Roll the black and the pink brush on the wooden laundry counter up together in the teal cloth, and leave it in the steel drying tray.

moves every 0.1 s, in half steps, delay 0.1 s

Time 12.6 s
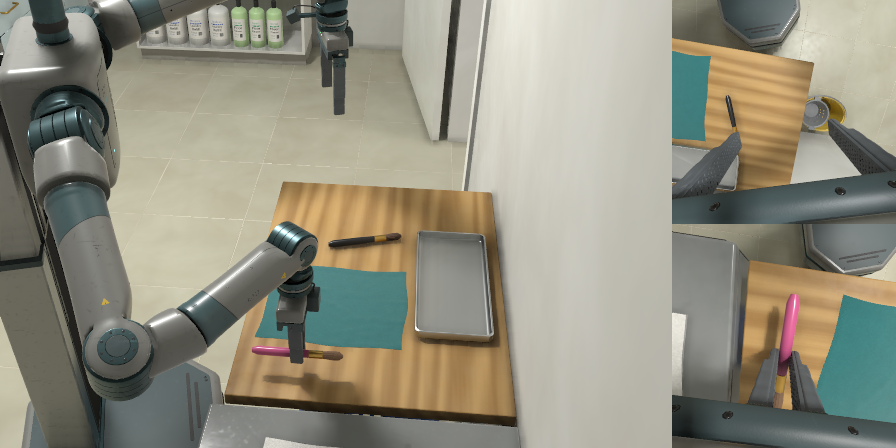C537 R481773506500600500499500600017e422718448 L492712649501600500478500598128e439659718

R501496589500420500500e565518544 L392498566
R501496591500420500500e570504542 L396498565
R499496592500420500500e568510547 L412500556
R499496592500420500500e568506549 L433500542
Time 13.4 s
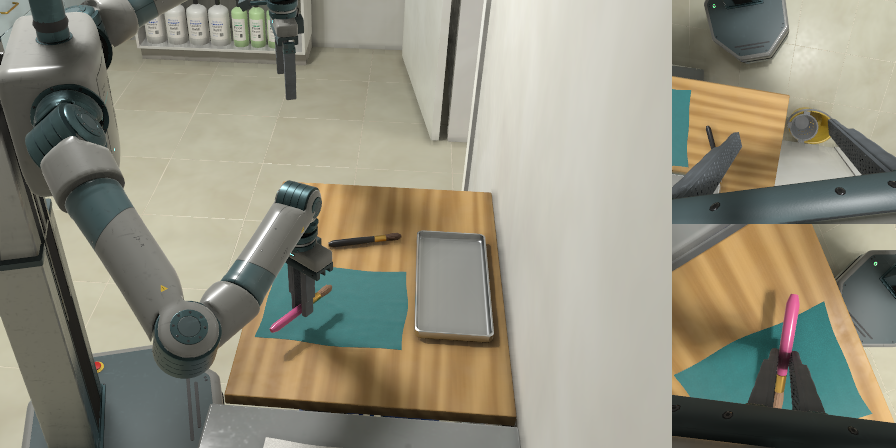C537 R482773535500600499421501561017e442720462 L468712664500600500478500598128e423660735

R499500577500426500500
R500506565500436500500
R499518546500458500500
R498528528
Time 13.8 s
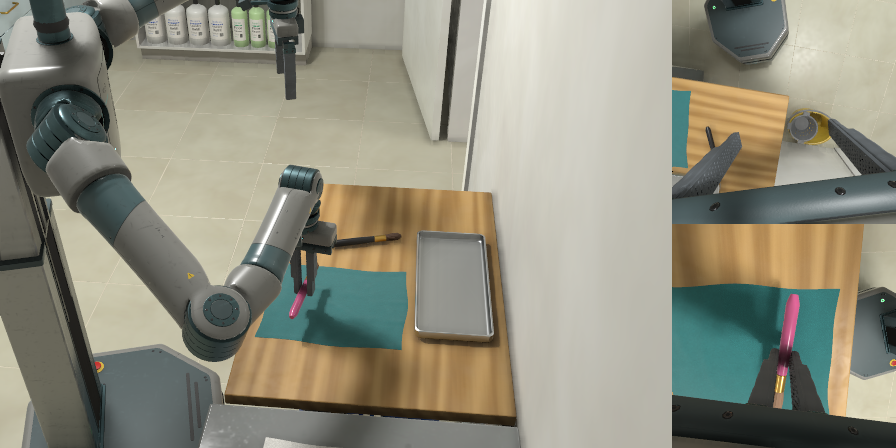C537 R483773548500600500402500521017e451721471 L468712664500600500478500598128e423660735

R499524513
hold
hold
hold
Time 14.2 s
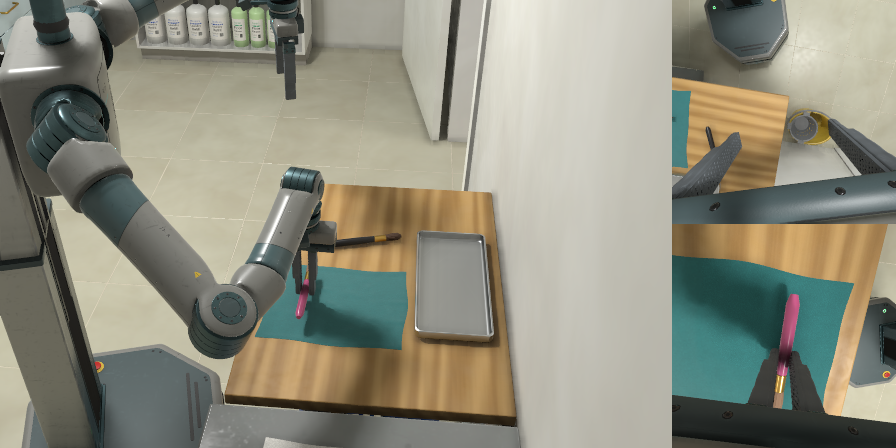C537 R483777552500600500401500512017e452723474 L468712664500600500478500598128e423660735

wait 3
L496498499
hold
hold
L496498501
hold
hold
R494510502500498500500
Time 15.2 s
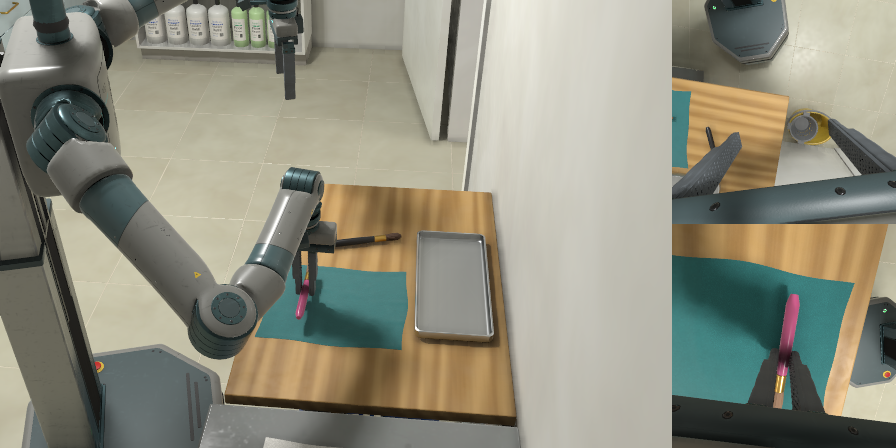C537 R483777552500600500401500512017e452723474 L468712664500600500478500598128e423660735

R490522501
R490532501
R494532502
R498522501
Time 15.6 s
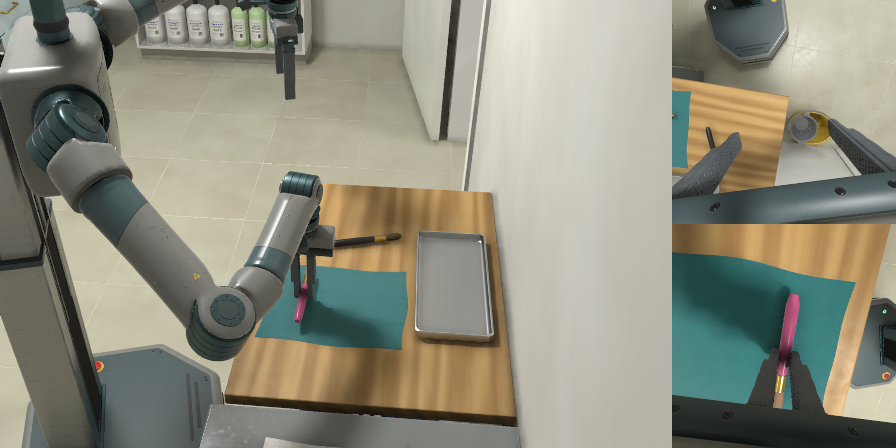C537 R482780552500600500401500511017e451724474 L468712664500600500478500598128e423660735

R498512501502500499514
R498502501501500498507
hold
R498498501
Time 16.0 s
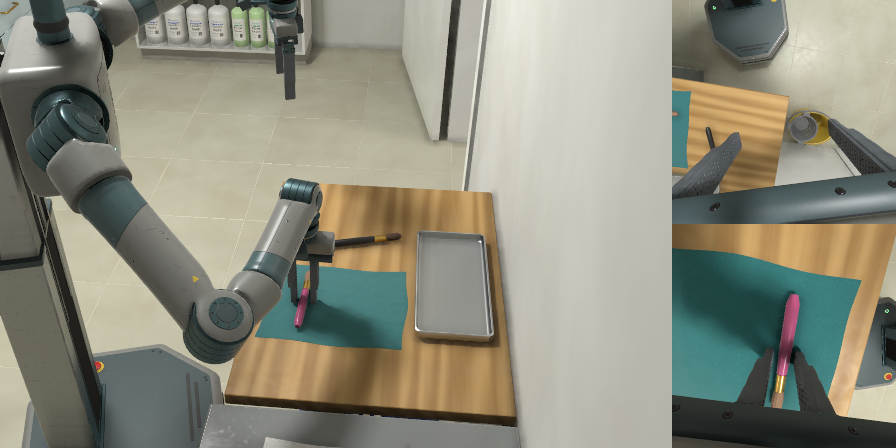C537 R482783552500600500401500511024e450726474 L468712664500600500478500598128e423660735

hold
hold
hold
R498480499499500502500
R501462502499502502500
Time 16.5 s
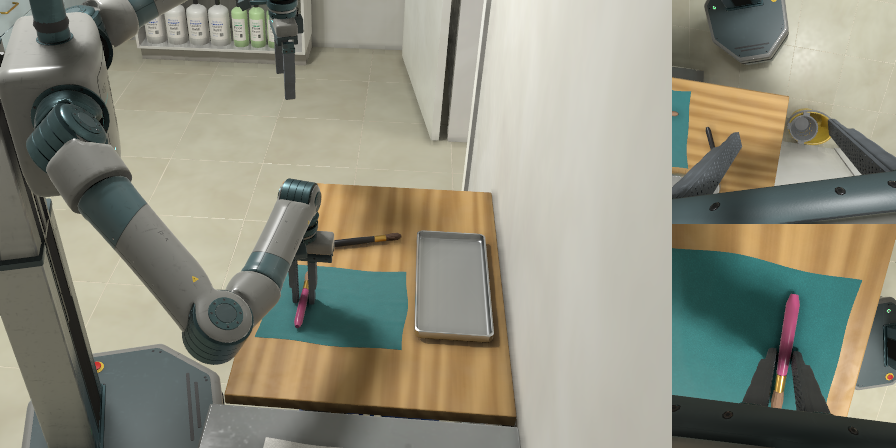C537 R482783552501600500401501511024e450726474 L468712664500600500478500598128e423660735

R511444516501510502500e530478518
R520438534500524500507e549464532
R539450564500544500500e568458557
R556466586498562501504e578468584
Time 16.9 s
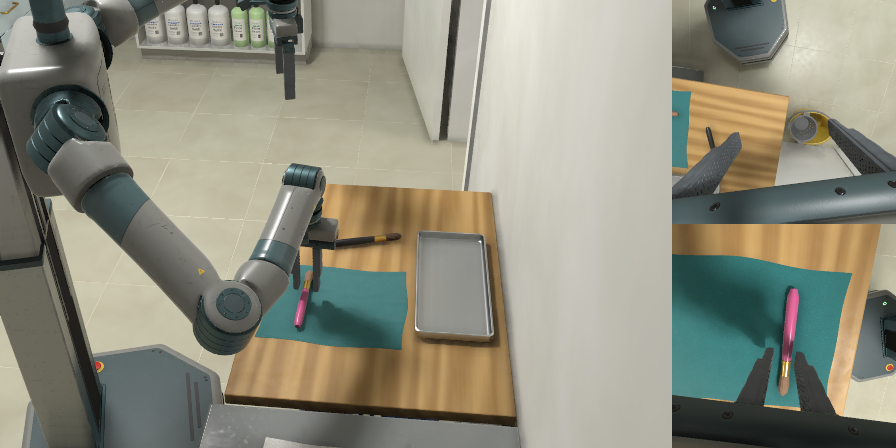C537 R484775555500600500402500519031e454722476 L468712664500600500478500598128e423660735

R565480604500572500500e579476602
R571486611500578500505e572488613
R569486611500578500500e566482614
R569486611500578500505e558480616
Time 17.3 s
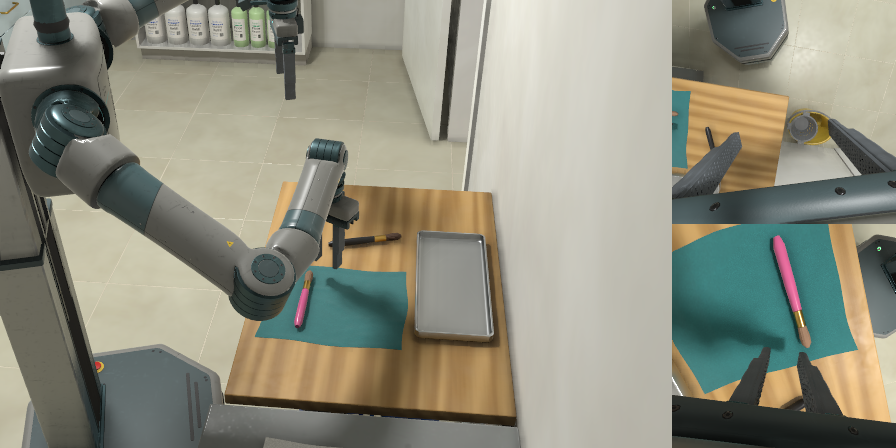C537 R496771573499600500419499558040e467717491 L468712665500600500478500598128e423660735

R569486611499578498500e551482619
R569488609499578498504
R565492604501576498500
R559498591501570498500
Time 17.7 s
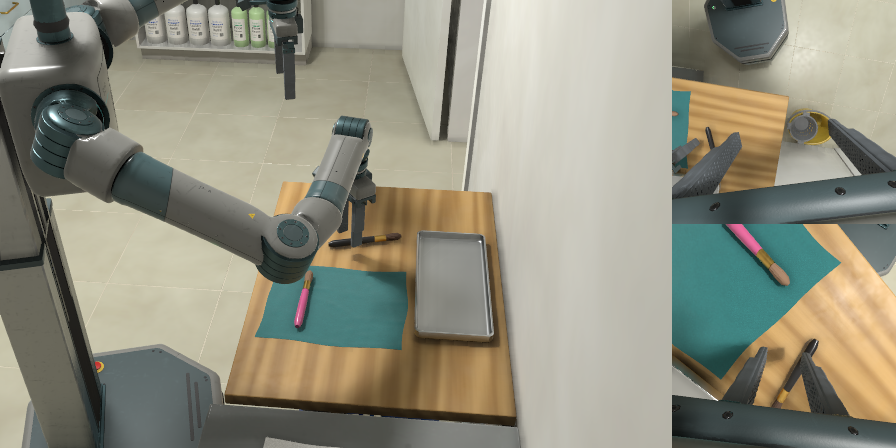C537 R508769592499600499453500589049e476714512 L468712665500600500478500598128e423660735

R542514565501550498500
R523528537
R510526514
R503514503501502498500 L497496497
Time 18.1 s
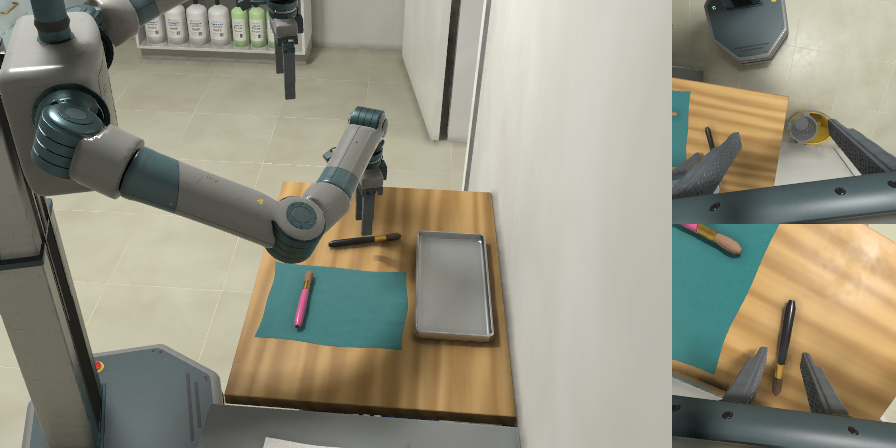C537 R515772603499600500479500598049e479715526 L468712665500600500478500598128e423660735

hold
R498500499
hold
hold
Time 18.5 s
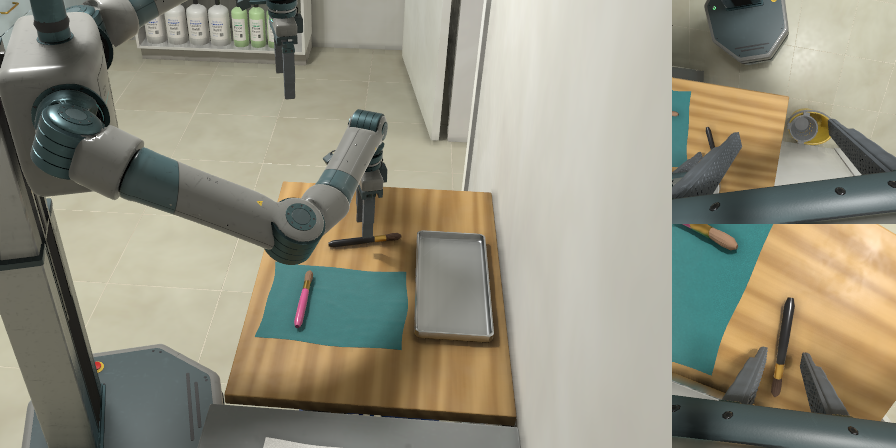C537 R515773603500600500480500598049e478717527 L468712665500600500478500598128e423660735

hold
hold
R499498496
hold
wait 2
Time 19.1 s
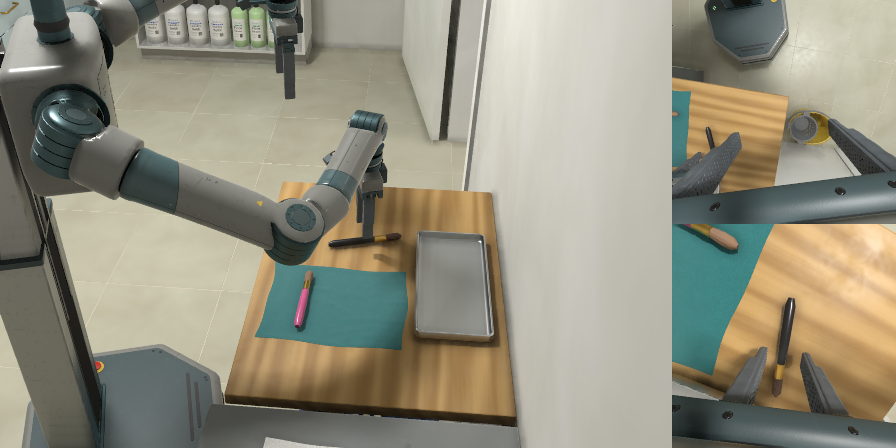C537 R515773603500600500480500598049e478717527 L468712665500600500478500598128e423660735

R501512498500500500497
R504524499
R504536499
R502538501
R502538499
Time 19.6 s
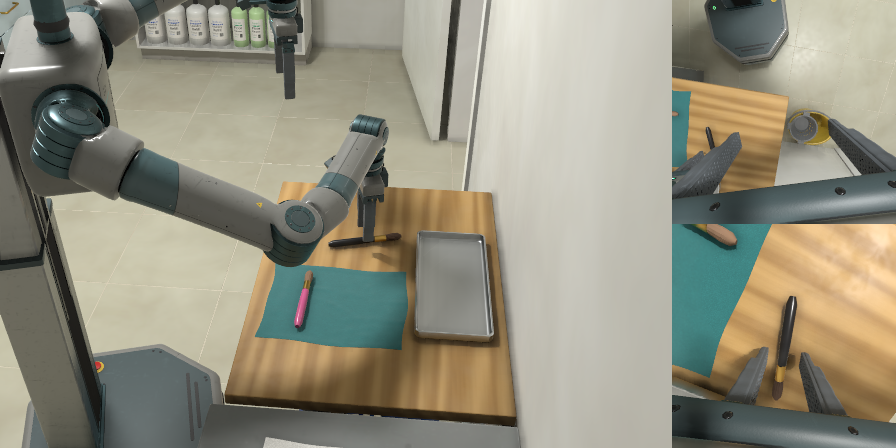C537 R516777603499600500480500598046e478718527 L468712665500600500478500598128e423660735

R499534498
R499522498
hold
hold
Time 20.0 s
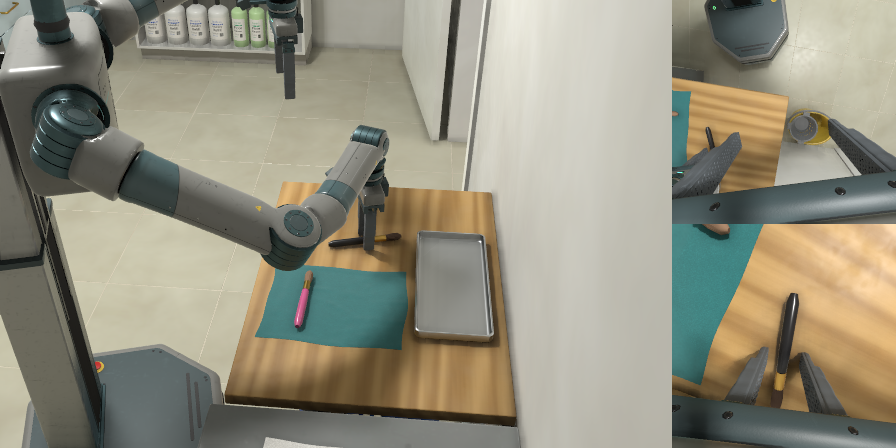C537 R516783603499600500480500598046e476721528 L468712665500600500478500598128e423660735

R498498499
R498498499500500500460
R498498499500500500460
R498498499500500500460
R498498499500500500482
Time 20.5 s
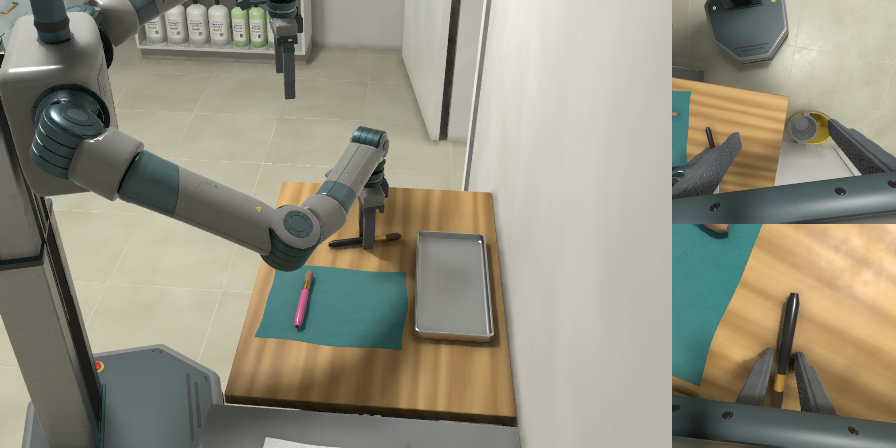C537 R516784603500600500480500598018e476721528 L468712665500600500478500598128e423660735

hold
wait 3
R498478499
R494458495499498498500
R481440476499486498500
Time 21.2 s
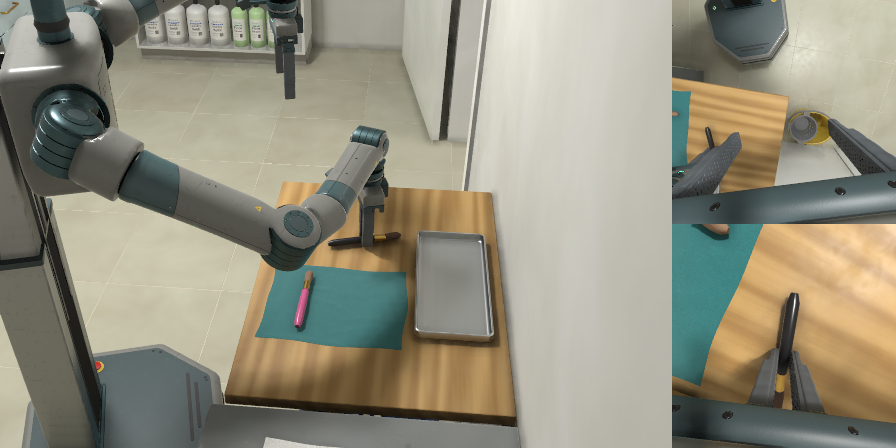C537 R516781603500600500479500598017e477720527 L468712665500600500478500598128e423660735

R460440455499468498500
R435456427500448500500e494480412
R420476409501434502500e483482390
R408490397499428502500e472488381
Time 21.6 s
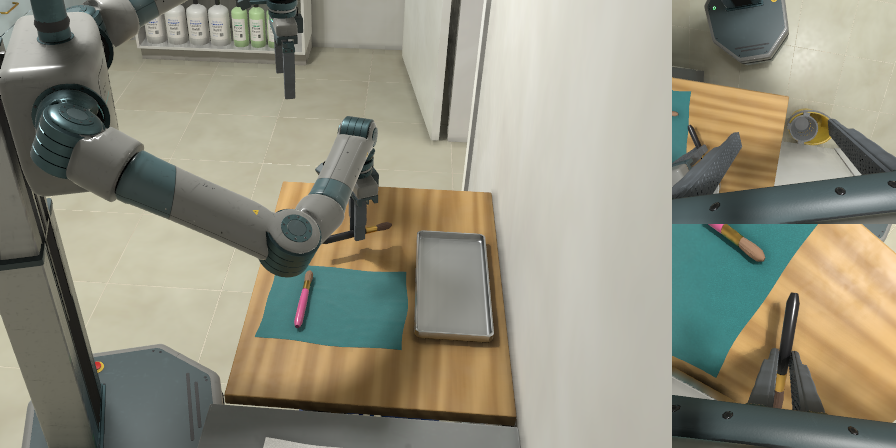C537 R509773595502600500460501592017e477717519 L468712665500600500478500598128e423660735

R405496394499424502500
R403498393499424502500
R403498393499422502500
R403496395499422502500
